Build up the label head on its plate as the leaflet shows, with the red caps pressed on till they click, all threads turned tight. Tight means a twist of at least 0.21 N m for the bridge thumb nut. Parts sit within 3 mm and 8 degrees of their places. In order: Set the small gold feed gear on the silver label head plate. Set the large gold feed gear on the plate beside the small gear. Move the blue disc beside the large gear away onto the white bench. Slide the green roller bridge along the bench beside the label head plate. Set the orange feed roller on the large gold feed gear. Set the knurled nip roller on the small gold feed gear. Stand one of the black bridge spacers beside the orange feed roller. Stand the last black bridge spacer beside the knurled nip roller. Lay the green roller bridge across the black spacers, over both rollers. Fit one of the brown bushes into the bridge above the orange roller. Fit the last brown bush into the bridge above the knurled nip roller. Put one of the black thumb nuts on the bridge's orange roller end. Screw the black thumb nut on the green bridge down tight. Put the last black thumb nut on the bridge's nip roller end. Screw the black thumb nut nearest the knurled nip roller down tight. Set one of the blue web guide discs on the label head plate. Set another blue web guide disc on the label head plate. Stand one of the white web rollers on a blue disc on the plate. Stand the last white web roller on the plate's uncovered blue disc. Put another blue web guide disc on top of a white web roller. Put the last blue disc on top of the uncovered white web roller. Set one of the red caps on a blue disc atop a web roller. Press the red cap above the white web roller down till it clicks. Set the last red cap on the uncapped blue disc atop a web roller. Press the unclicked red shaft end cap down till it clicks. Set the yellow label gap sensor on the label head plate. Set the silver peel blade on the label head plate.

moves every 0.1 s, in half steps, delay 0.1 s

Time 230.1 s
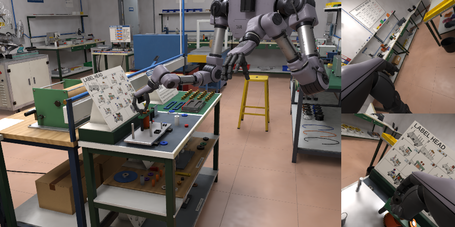C518 R460623650496600499401496516020t515529624i522565626m505563625r488543556l472540551e557583687 L562561545500598479584512553096t515512623i526395624m505394625r484394622l460398603e642571562

hold
Rt502520494i499487496
hold
R500500500
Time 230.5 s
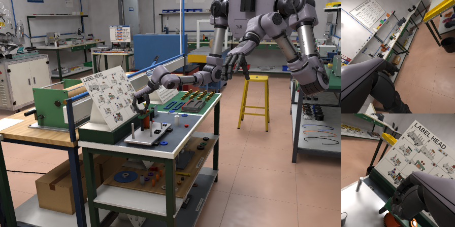C518 R460624650496600499401496516020t515529624i522565626m505563625r488543556l472540551e557583687 L562561545500598479584512553096t515512623i526395624m505394625r484394622l460398603e642571561

R500504500
R502510501498506499500t502515496i499490497m500494498
R501508498501544498500t501505499i500497499m500498499
R500502496504584498500t500500499i500499500m500500501
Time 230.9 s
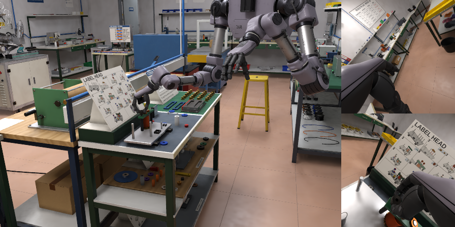C518 R460625650496600498402496517021t515529624i522565626m505563625r488543556l472540551e557583687 L562561545500598479584512553096t515512623i526395624m505394625r484394622l460398603e642571561

R501502494504608498500t500501500i500499500m500501500
R499502497503610499500i500499500m500499500
R498500499503612499500t501503500i500497499m500497499r500497510l501498508
R498498499501612498500t501508498i500495498m500495498r500497508l501498507
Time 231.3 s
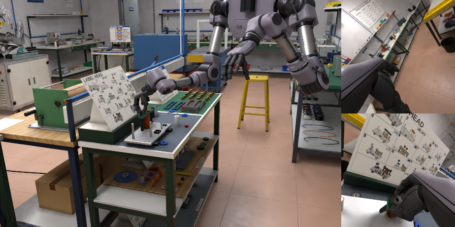C518 R460625650497600501427497568024t514527624i522566626m505565626r488543556l472540551e548578672 L562561545499598479584512553096t515512623i526395624m505394625r484394622l460398603e642571562

R497498501501612498500t502510497i500494498m500495498r500499503l500499503
R497498501501610498500t501507499i500496500m500497499r500501497l500501498
R497496501501610498500t501502500i500499500m500499500r500501498
R499496502501604498500t500499500i500501500m500501500l500500499
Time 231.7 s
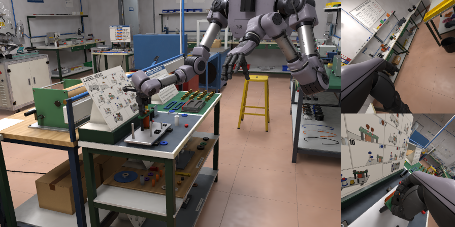C518 R459625650500600503508497600022t514528624i522565625m505564625r489541561l473538556e528565660 L562561545499598479584512553096t515512623i526395624m505394625r484394622l460398603e642571562

R501496503501570498500i500501500m500501500r500499501
Rt501499500i500502500m500501500
Rt500499500i500502500m500501500
R500500500t500497500i500504500m500503500
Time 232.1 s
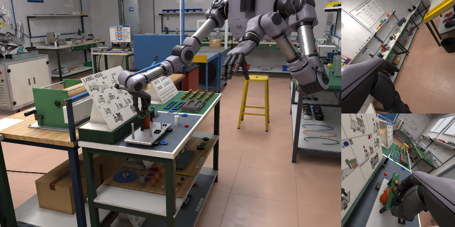C518 R459625650502600503554496584026t514526624i522567626m505566625r489540561l473538555e515553656 L561561545499598479584512553096t515512623i526395624m505394625r484394622l460398603e642571562

Rt500495500i500505500m500506500r500500501l500499502
Ri500503500r500500503l500499503
R500500500500492500500t501499500m500503500r500500504l500499504
R501500498500452500500
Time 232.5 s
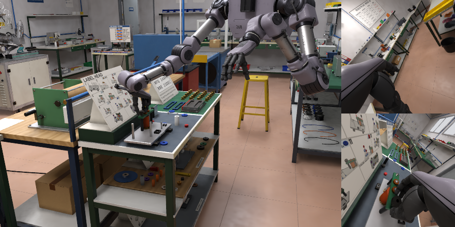C518 R459625650502600503554496584035t514521624i523571626m505571626r489540562l473538556e515552656 L562561545499598479584512553096t515512623i526395624m505394625r484394622l460398603e642571561

R502502497500408500500r500500502
R507504497500386500500
R504502500499380502500
R502500501501380503500
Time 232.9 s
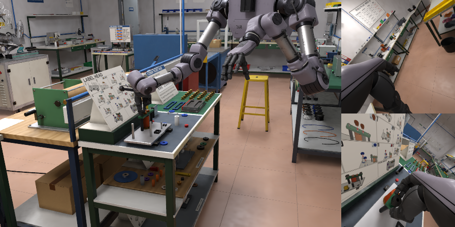C518 R459625649501600503503497600035t515522624i523571626m505572626r489540566l473537559e529566660 L562561545500598479584512553096t515512623i526395624m505394625r484394622l460398603e642571561

R503500502501380503500
R504500500501380503500
R502500501501378503500
R501500503499378502500
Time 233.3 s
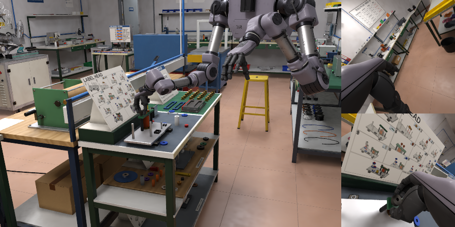C518 R460625649498600502426497568035t515522624i523571626m505572626r489540566l473537559e550579673 L562561545500598479584512553096t515512623i526395624m505394625r484394622l460398603e642571561

R501498503499378502500
R501498503498378503500
R501498503496378502500
R499498502497378501500
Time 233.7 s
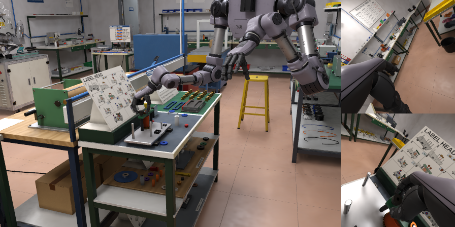C518 R460625650497600500401497488035t515522624i523571626m505572626r489540566l473537559e557583693 L562561545500598479584512553096t515512623i526395624m505394625r484394622l460398603e642571561

R498496503497378501500
R499498502497378501500
R498498503498378499500
R496496502498378499500
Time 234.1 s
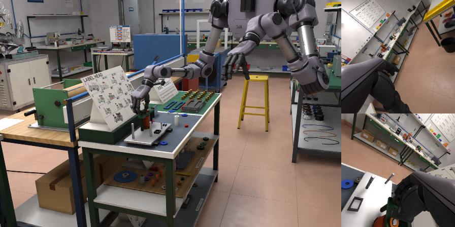C518 R460626650498600498446497416035t515522624i523571626m505572626r489540566l473537559e543578712 L562561545499598479584512553096t515512623i526395624m505394625r484394622l460398603e642571561

R496496500497378498500
R496496500497378498500
R496496500498378499500t500502500i500498500m500498500
R497496498499380497500t500505500i499494500m500494500
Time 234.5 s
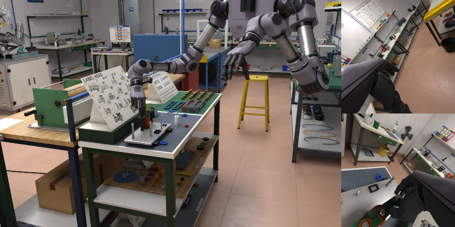C518 R460626651500600497529497404035t515522624i523571626m505572626r489540566l473537559e523570706 L562561545499598479584512553096t515512623i526395624m505394625r484394622l460398603e642571562

R499498497501386498500
R500494496501426498500t500504500i500495500m500499500
R503496499501468498500i500498499m500498499
Rt501510498i500494499m500494498r500500499l500501499
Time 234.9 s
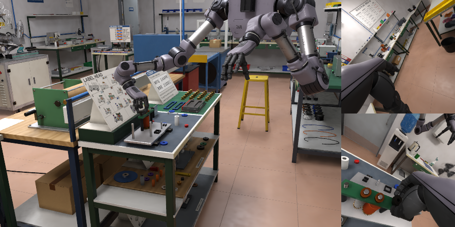C518 R459625650503600497585496448025t515526624i522566626m505567626r489540566l473537559e509559683 L561561544499598479584512553096t515512623i526395624m505394625r484394622l460398603e642571562

Rt501514496i499493498m500492497r500500497l500500497
R498500499501508498500t501510497i500495499m500494498
R500500500500550500500t501510497m500494498r500500497l500500498
R500500500502592501500t501509498r500500497l500500498
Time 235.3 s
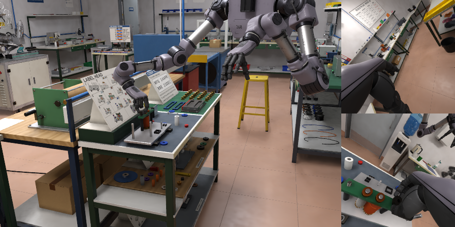C518 R460625651504600498586496449021t515529624i522563625m505566625r489540563l473537557e509558682 L562561545500598479584512553096t515512623i526395624m505394625r484394622l460398603e642571562

R503500502500616500500t500508498i500494498m500495498l500500498
R502500501498622499500t500509498m500493498r500500497l500500498
R502500501497622501500t500510497r500501497l500501498
R500500500499620502500t501511497i500494498l500501498
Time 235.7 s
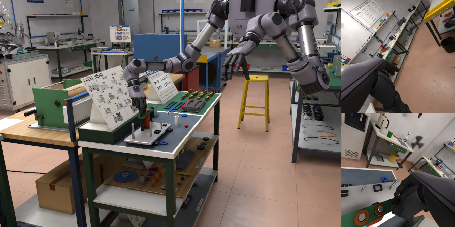C518 R460625650501600497529497404021t515529624i522564625m505566625r489540560l473537554e522570705 L562561545500598479584512553096t515512623i526395624m505394625r484394622l460398603e642571561

R500500500499622502500r500501498l500501498
R500500500499622502500t501510497m500492497r500501498
R500500500499620502500
R499500502501620503500i499493498r500501499l500501499
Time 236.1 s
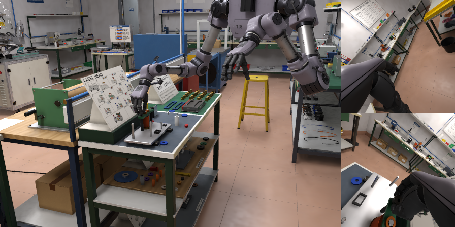C518 R460625650499600497446497416021t515530624i522564625m505566625r488541557l473539552e543578712 L562561545500598479584512553096t515512623i526395624m505394625r484394622l460398603e642571561

R499500502502620501500t500511497i499492498r500501499
R499500502502620501500t500512497m500491497l500501499
R499500502502622501500
R501500503504620500500m500492497l500501500
